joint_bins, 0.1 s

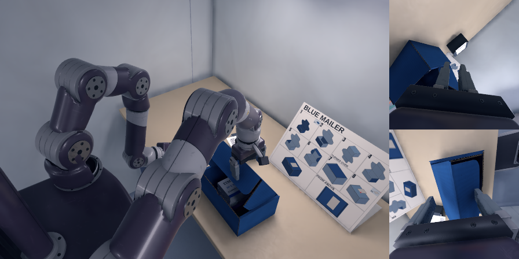R joints -26 64 -11 81 -5 40 -60, 544 39 232, 12 0 -99, -99 0 -12, 94. L joints 23 37 68 93 -21 -80 -62, 435 263 163, 90 -1 -45, 37 58 73, 24. Torso joints 907. Base. Camera 77 -409 951, 38 65 -66, 85 -53 -3

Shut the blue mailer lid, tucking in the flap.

128 129 129 128 129 127 127 255 128 128 128 128 128 128 128 65 128 128 128 128
